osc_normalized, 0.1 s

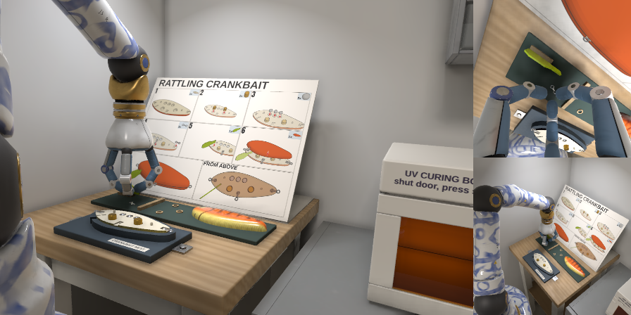R 497 -112 29, -1 0 -100, -60 -80 0, 15, tips 0 -16 133, 13 8 133, -13 8 132. Camera -202 -135 229, 95 -26 -18, -26 -97 4

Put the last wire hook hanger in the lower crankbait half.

[-0.018, -0.003, -0.045, 0.000, 0.000, 0.000, 0.79, 0.000, 0.000, 0.000, 0.000, 0.000, 0.000, 0.000, 0.000, 0.000]
